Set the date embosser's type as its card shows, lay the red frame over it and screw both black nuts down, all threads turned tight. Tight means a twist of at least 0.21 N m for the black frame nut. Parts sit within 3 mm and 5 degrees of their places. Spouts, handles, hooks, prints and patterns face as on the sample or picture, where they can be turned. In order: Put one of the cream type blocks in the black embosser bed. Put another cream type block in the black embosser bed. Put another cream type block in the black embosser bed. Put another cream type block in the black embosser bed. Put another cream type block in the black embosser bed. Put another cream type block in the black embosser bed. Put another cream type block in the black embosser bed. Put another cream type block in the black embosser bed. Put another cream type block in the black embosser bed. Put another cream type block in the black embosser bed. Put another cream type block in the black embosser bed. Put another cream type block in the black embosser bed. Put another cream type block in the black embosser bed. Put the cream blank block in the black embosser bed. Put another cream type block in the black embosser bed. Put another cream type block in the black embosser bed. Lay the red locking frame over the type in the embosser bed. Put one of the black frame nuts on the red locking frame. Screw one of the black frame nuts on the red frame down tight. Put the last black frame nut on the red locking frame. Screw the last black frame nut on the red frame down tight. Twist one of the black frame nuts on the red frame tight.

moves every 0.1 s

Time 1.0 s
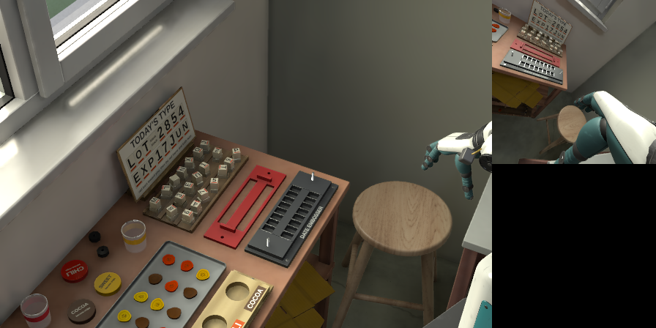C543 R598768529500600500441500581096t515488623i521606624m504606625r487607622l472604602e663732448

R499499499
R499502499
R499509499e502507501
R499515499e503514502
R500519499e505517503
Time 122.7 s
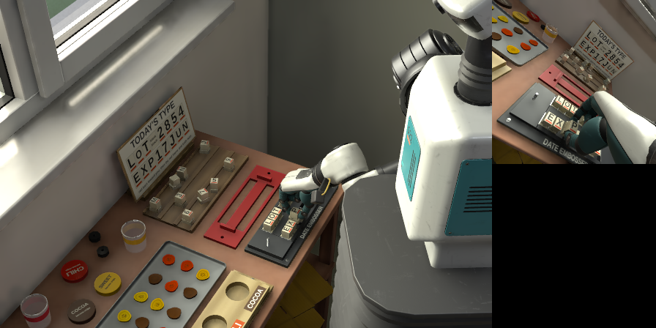C543 R519808545499600502413498548007t515531624i515561625m507545563r490542556l478542551e617735535

R499502497
R499504498
R499506499
R500507499
R500507499
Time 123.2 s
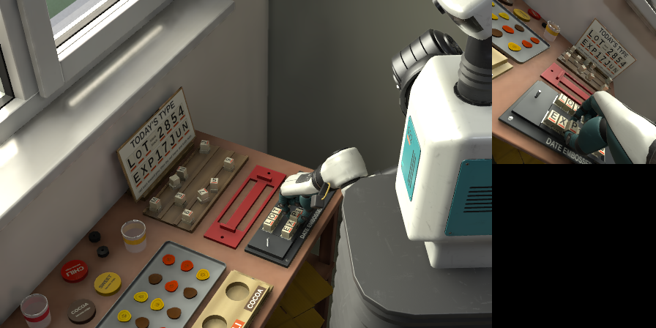C543 R519811544499600502413498548007t515531624i515561625m507545563r490542556l478542551e617736532

R499506499
R499505499
R499503499
hold
hold
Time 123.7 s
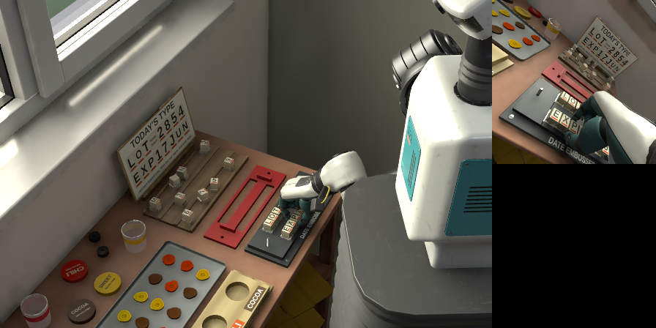C543 R519814544499600502413498548007t515531624i515561625m507545563r490542556l478542551e616738530

hold
R499498499t501507498i501494498
Rt499500500i500499500
R499497499t500498500i500502500
R500497499t500496500i500504500
R500494499
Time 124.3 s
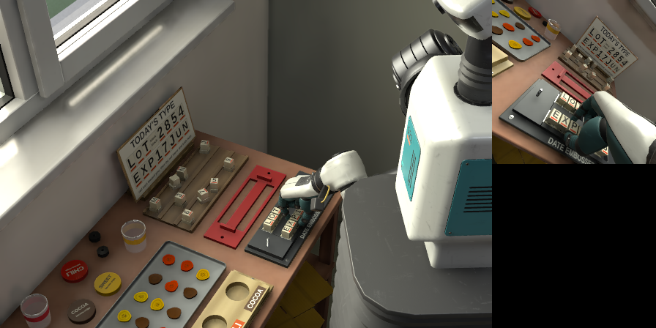C543 R519813544499600502413498548010t514529624i515563625m507545563r490542556l478542551e616737531

R499490500i500503500m500500501r500500501l500500501
R495482501500498500500i500502500m500499505r500498503l500499501
R490478503500495500500i500502500m500498507r500498506l501498505
R480482507500489500500m499499507l500499503
R469490512500483499500m499500505l501498505
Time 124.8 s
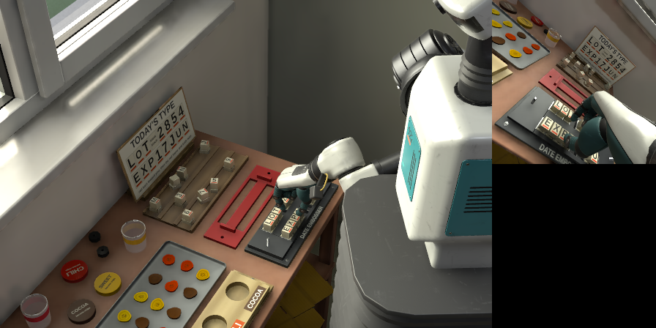C543 R516805546499600502409498542014t514527624i515567625m507543570r490540562l478540555e615733541

R459496516500478499500m499500504r500500502l500499504
R454499518499475499500m500500502r500500502
R452499518499473500500t501499500m500500502r500500502l500500502
R452498519500473500500r500500502
R454498519500473500500r500500502
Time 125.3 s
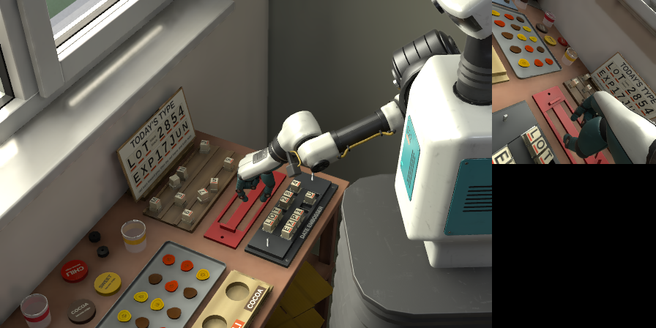C543 R493805556499600501400499499015t515526624i516568625m506543574r490540565l478539559e593731558

R456498518500475499500
R457499517500475499500
R457498516500475500500
R460501514499477500500
R464504512499479500500
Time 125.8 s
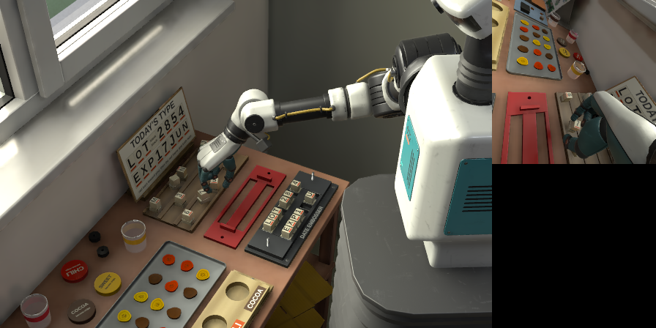C543 R471805565500600500409500458015t515526624i516568625m506543574r490540566l478539559e567735559

R474506508500484500500
R485506504501491500500
R495504501501496500500
hold
hold
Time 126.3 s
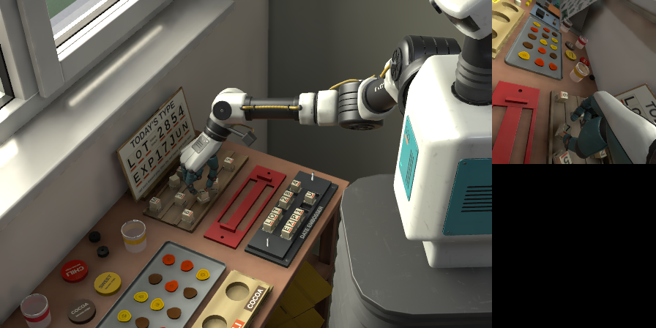C543 R464809568500600500417500444015t515526624i516568625m506543574r490540566l478539559e553738555

hold
hold
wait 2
R501498499
R502498499
hold
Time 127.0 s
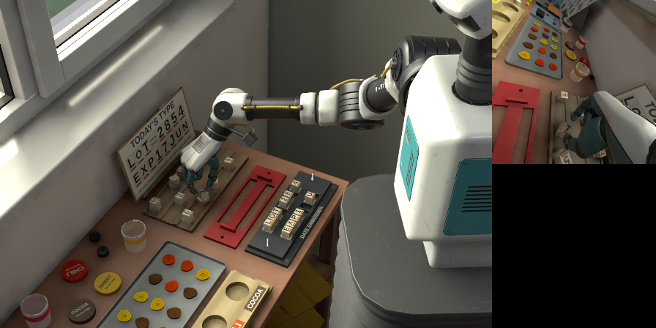C543 R464808568500600500417500444015t515526624i516568625m506543574r490540566l478539559e554738555

hold
R501500499
R501504499
R500509499500499500500
R500511499
R500510499
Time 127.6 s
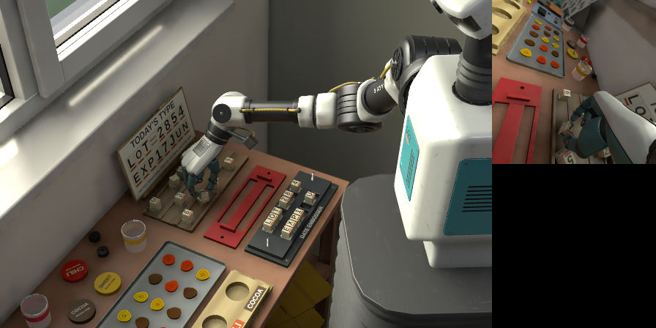C543 R464812568500600500418500443015t515526624i516568625m506543574r490540566l478539559e552739553

hold
hold
R501498499
hold
hold
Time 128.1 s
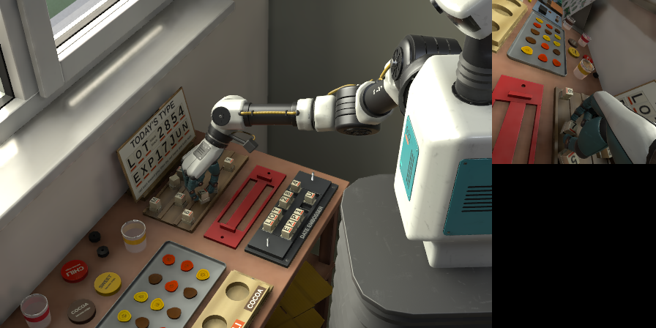C543 R464814568500600500418500443015t515526624i516568625m506543574r490540566l478539559e551740552

R500499499t500504500i500495500
hold
R500499499i500495500
R500499500t500503500i500495500
Ri500495500
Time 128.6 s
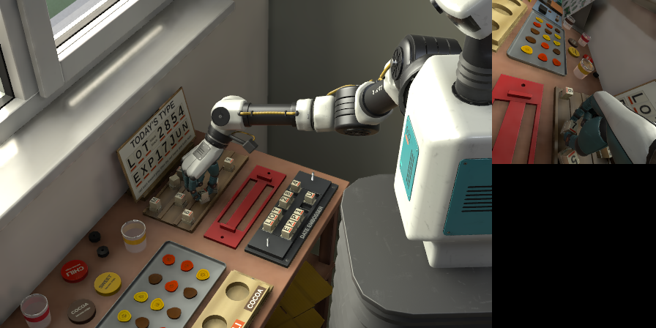C543 R464814568500600500418500443008t516529624i516562626m506543574r490540566l478539559e551740552

R501497499t500499500i500498499
R501493499t500505499i501494498m500500499r500500499
R501487499t501511497i502490496m500500497r500500497l501500497
R501476499t501515496i502488496
R503469497500502500500m500500497r500500497
